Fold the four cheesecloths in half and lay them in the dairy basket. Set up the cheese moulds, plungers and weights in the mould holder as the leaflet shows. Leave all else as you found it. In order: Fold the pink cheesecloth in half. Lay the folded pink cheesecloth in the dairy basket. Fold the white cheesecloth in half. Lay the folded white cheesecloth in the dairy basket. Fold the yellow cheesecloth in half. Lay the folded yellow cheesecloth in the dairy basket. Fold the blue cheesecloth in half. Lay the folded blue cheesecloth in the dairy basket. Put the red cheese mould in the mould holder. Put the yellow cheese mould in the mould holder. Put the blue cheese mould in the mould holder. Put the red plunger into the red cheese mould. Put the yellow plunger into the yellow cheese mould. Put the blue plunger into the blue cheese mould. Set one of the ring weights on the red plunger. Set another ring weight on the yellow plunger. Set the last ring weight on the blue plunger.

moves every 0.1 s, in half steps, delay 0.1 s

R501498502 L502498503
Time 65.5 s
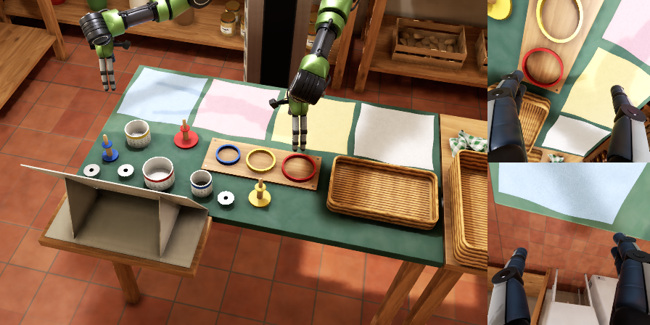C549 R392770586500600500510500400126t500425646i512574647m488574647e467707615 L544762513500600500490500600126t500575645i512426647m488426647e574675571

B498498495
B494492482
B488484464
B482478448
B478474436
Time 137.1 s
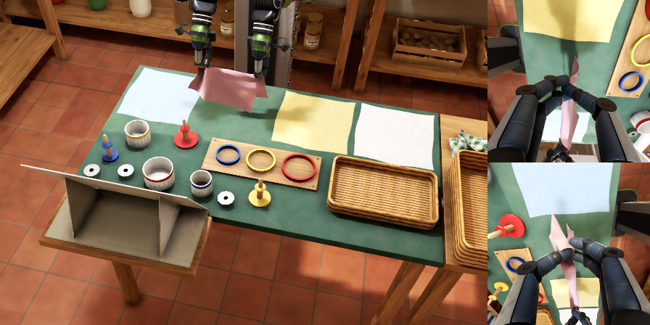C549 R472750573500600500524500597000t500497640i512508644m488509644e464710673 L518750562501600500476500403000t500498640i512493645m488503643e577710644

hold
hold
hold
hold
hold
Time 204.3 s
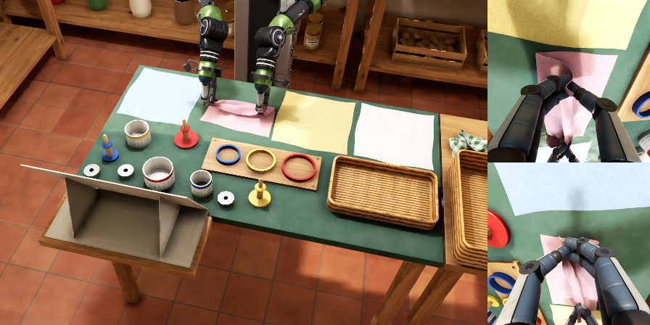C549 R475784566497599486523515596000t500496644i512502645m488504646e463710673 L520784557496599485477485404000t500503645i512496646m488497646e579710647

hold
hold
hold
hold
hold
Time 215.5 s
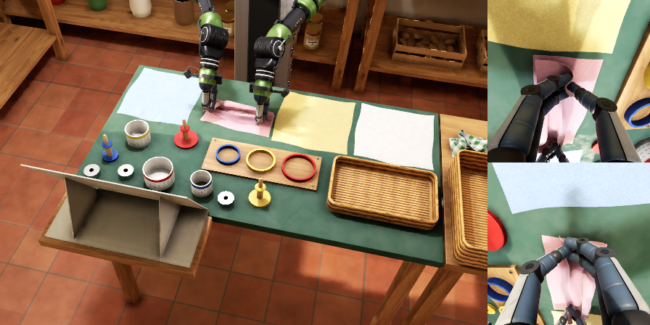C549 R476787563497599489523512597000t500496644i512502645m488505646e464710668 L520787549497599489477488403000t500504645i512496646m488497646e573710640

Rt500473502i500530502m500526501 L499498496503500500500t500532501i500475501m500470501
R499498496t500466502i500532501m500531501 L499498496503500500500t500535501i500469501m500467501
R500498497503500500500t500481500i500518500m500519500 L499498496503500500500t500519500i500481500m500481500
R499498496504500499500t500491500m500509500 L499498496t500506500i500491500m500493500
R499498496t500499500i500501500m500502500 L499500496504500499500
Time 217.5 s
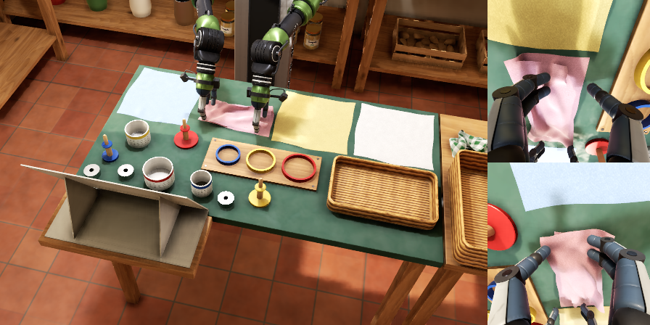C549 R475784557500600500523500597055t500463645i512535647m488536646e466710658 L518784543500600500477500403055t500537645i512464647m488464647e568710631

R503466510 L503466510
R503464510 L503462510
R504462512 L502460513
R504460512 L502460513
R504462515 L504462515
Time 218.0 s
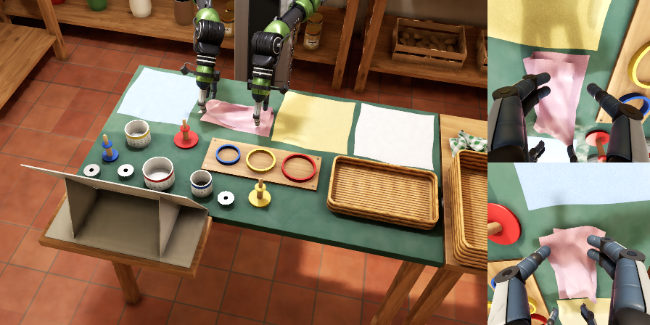C549 R475777559500600499523501597055t500463645i512535647m488536646e466710661 L519777545500600500477500403055t500537645i512464647m488464647e569710634

R502472513 L503472510
hold
hold
hold
hold
R504502512t500508500i500492500m500492500 L504502515t500492500i500508500m500509500
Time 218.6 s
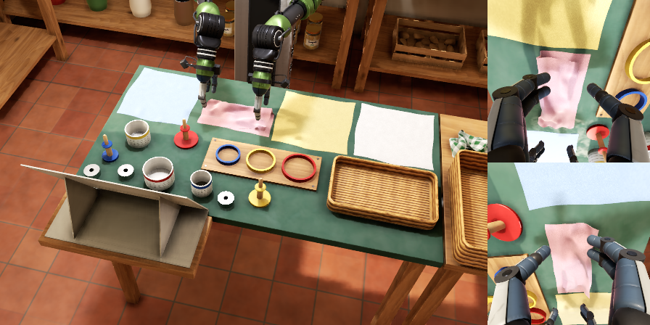C549 R476773560500600500523500597055t500463645i512535647m488536646e465710663 L519773546500600500477500403055t500537645i512464647m488464647e570710635

R508506524t500512500i500488500m500488500 L508506527501500502500t500488500i500512500m500512500
R512510536t500512500i500488500m500488500 L512512539t500488500i500512500m500512500
R513512543t500504499i500497499m500497499 L514514542t500495499i500504499m500504499
R513514543501500502500t500515495i500489497m500489497 L514516542t500485495i500512496m500512496
R511516542t500503499i500497499m500498499 L514518542t500496499i500503499m500504499
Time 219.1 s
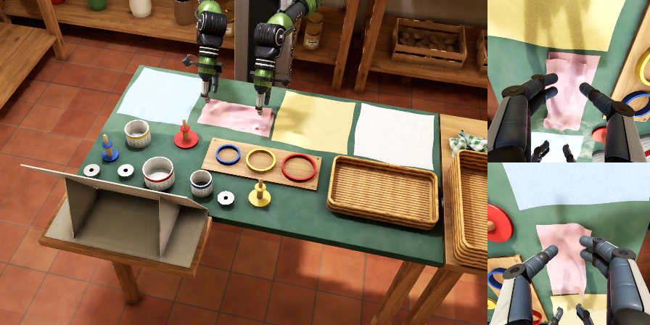C549 R477774565500600499523501597032t500475645i512524646m488525646e465710666 L521775551500600500477500403031t500524645i512476646m488476646e572711639

R512520539t500512496i500490498m500490498 L512518539t500489497i500510498m500510498
R511520537502500499500t500495503i500502502m500502502 L511520537t500501501i500499501m500499501
R510522533 L510520533t500506503i500497502m500496502
R509522528t500493503 L510522530t500508503m500494502
R507522522 L507522522
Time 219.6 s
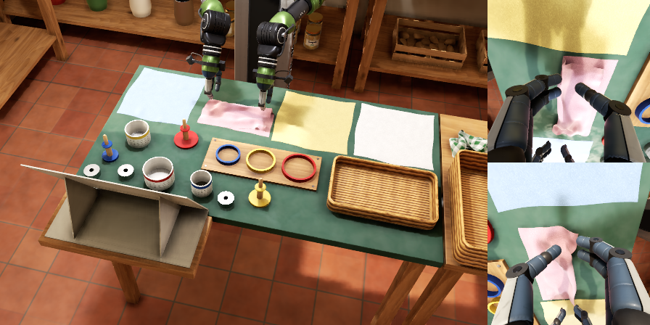C549 R479778572500600501523499597025t500479645i512520646m488521646e463710672 L523779558500600500477500403023t500520645i512480646m488481646e576710645

R505524516i500501500 L505524516
R503524510 L503526510i500499500
R501526504 L501526504
R500526503 L502526503
R500526503 L501526502
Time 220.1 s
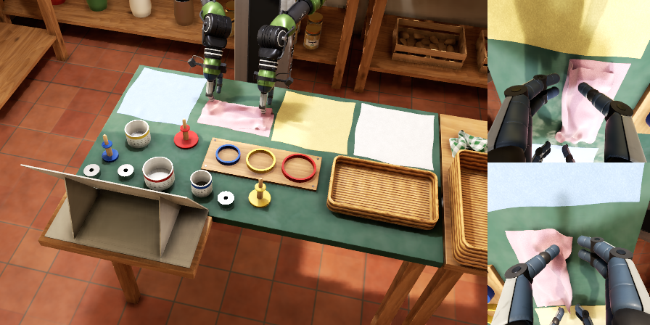C549 R480783575500600501523499597027t500477646i512522647m488522647e463710673 L524784561500600501477501403028t500523645i512478647m488478647e578710646

R501524502 L501524502
R501520502 L500520503
R501518502 L500516503
R500514503 L500514503
R500512503 L501512502
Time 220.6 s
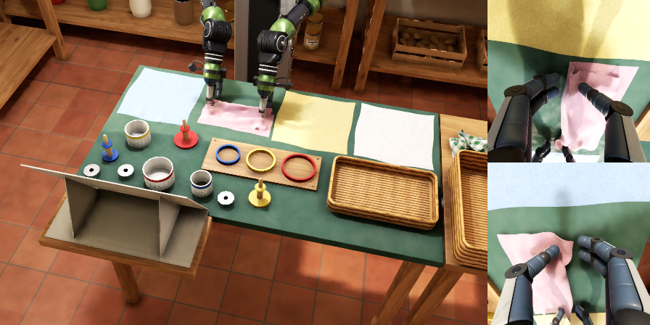C549 R480788575500600501523499597027t500477646i512522647m488522647e463710672 L524788561500600500477500403028t500523645i512478647m488478647e577710645

R500508503 L501508502
hold
L501504502
Rt500499500
hold
hold
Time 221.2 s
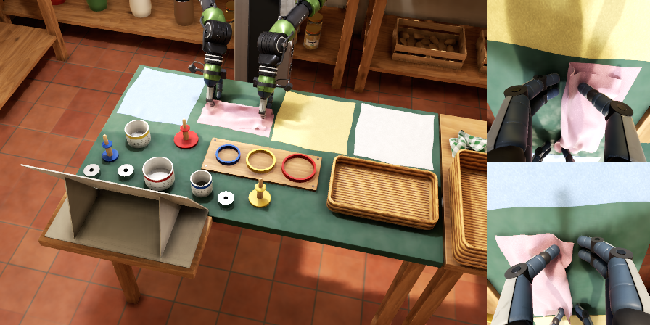C549 R480789575500600500523500597027t500477645i512522647m488522647e463710672 L524789560500600500477500403027t500522645i512478647m488478647e577710645

R500502500t500504500i500495500m500495500 L500502500t500496500i500505500m500505500
R498502497 L500502497
R498502494i500495500m500495500 L499502496i500505500m500505500
R498504494t500504500i500495500m500495500 L499502496t500496500i500505500m500505500
R498502494t500504501i500495500m500495500 L499502496t500496501i500505500m500505500
R498502494t500504501i500495500m500495500 L498502494i500505500m500505500
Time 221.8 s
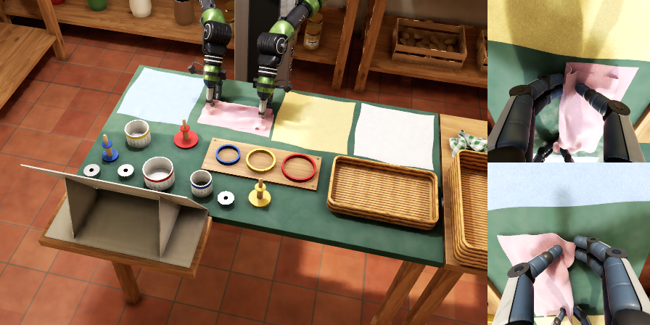C549 R480789573500600500523500597016t500483645i512515647m488516647e463710671 L523789559500600500477500403016t500518645i512484647m488485647e576710644

R498502494t500504501i500495500m500494500 L498502494t500496500i500505500m500505500
R498504494t500505500i500495500m500494500 L500504493t500495500i500505500m500505500
R498504494t500505500i500494500m500493499 L500504493t500495500i500505500m500505500
R498504494t500505500i500494500m500497499 L500504493i500506500m500506500
Rt500505500i500494500 Lt500496500i500506499m500507499
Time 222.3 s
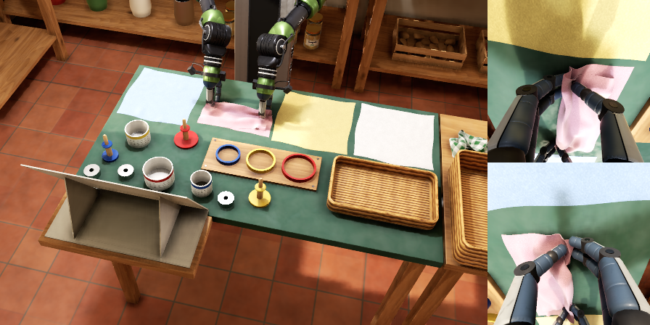C549 R479789572500600500523500597003t500489645i512508647m488510647e464710670 L523789558500600500477500403005t500511645i512491647m488489648e575710643

Rt500505500i500494499 L500504497t500495500i500507499m500508499
Rt500505500i500494499 Lt500495500i500506499m500509498
Rt500512494i500489495m500489496 Lt500495500i500506500
Rt500524485i500479488m500478490 Lt500499499m500510498
Rt500532477i500471482m500471485 Lt500493497i500508497m500509497
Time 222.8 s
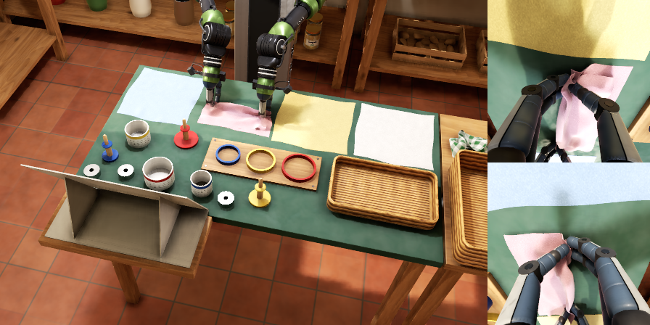C549 R479789571500600500523500597000t500493646i512505648m488509647e464710669 L523789558500600501477500403000t500508646i512494648m488491649e575710642

Lt500480489i500518491m500519491
Rm500475486 Lt500469480i500527484m500526485
Lt500466477i500529482m500529483
Lm500527483
hold
Lt500468478
hold
hold
Lm500527484
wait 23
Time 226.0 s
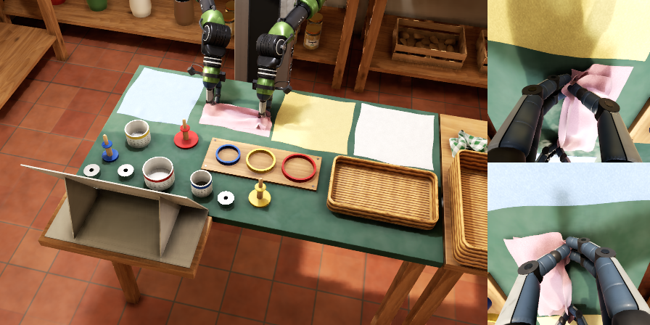C549 R479789571500600500523500597000t500494645i512504647m488506646e464710669 L523789558500600501477501403000t500506645i512495647m488495647e575710642

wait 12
R499498498 L499500498
R498494497 L499494498
R496488495 L500488497
R497482492t500530479 L500482497498500501500
R497476492498500501500i500474484 L500476497
R497472492 L499472498
R496470491496500501500 L499470498497500500500
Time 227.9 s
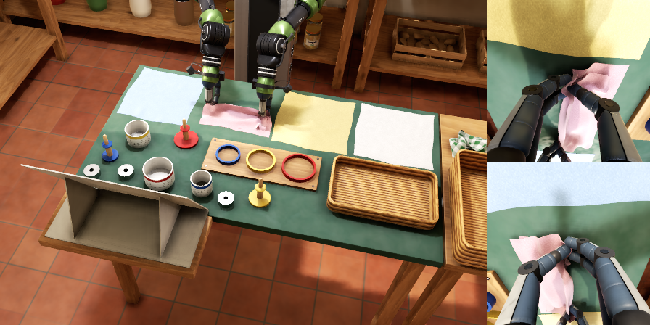C549 R479787570500600501523499597000t500495644i512503646m488506646e464710669 L523787557500600500477500403000t500506645i512496647m488495647e575710643

R493466488 L498468494496500501500
R494464485496500501500 L497464492
R492462483 L497462490496500501500
R494460482496500501500 L496458488496500501500
R493458480496500501500 L496458488494500502500
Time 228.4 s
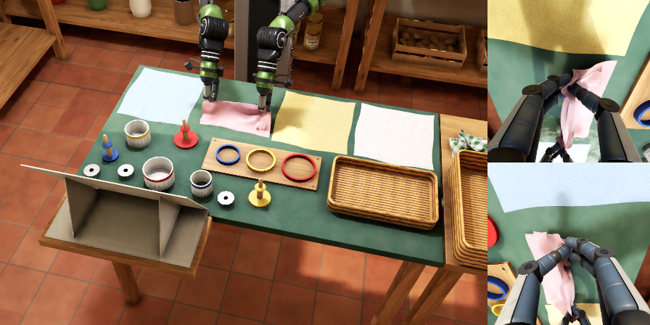C549 R477780567499600498523502597000t500495644i512503646m488506646e464710669 L522780555499600498477498403000t500506645i512496647m488495647e576710643

R493454480494500502500 L498454487494500502500
R492452479494500502500 L496454485494500502500
R493450478492500503500 L495452484493500500500
R492450476491500502500 L493450480491500502500
R491450474491500502500 L493450478491500502500
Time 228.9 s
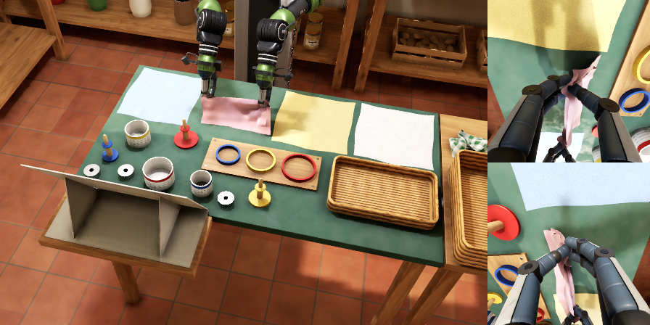C549 R476772563499600495523506597000t500495644i512503646m488506646e464710668 L521772552498600494477494403000t500506645i512496647m488495647e576710643

R491450474491500502500 L492450476490500503500
R491450472490500503500 L494450475490500503500
R492450473490500503500 L492450473490500503500
R492452473488500504500 L491450472490500503500
R492452473488500504500 L491452472488500501500
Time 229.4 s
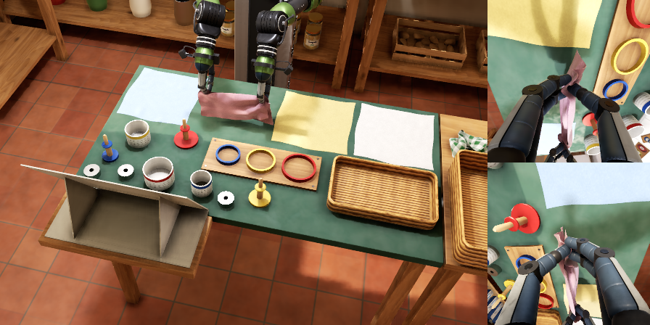C549 R474762557497599488523512597000t500495644i512503646m488506646e465710666 L520762547496599488477487403000t500506645i512496647m488495647e575710642

R492454473488500504500 L491454472488500501500
R492456473490500503500 L492456473488500501500
R492460476490500503500 L492460476490500503500
R494462479491500502500 L493462478490500503500
R494468482491500502500 L494466479490500503500
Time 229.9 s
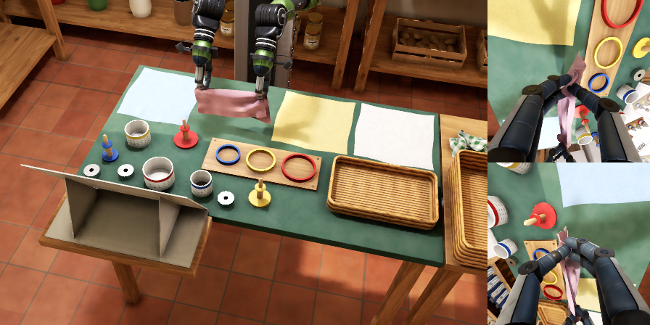C549 R473753552495598481523520595000t500495644i512503646m488506646e465710664 L518754541495598481477480405000t500506645i512496647m488495647e573710640

R496472485491500502500 L496470481
R496480491 L496480488494500502500
hold
hold
hold
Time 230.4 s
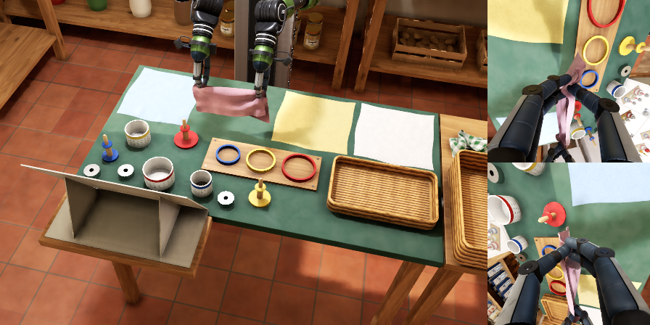C549 R472748549494597476522525594000t500495644i512503646m488506646e465710663 L517748537494597476478475406000t500506645i512496647m488495647e572711639

hold
hold
hold
R501500502
hold
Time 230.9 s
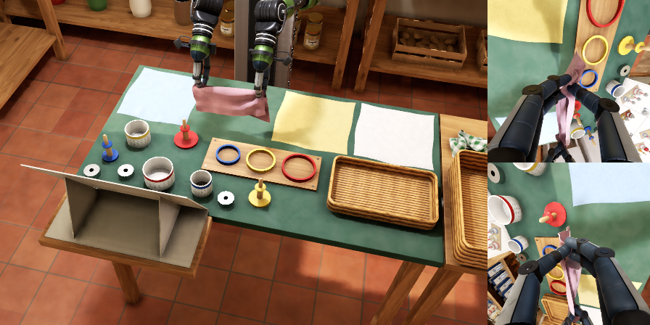C549 R471748548494597476522525594000t500495644i512503646m488506646e465710663 L517748537494597476478475406000t500506645i512496647m488495647e572711639

hold
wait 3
B500504500
B500511500
B500519500
B500527500
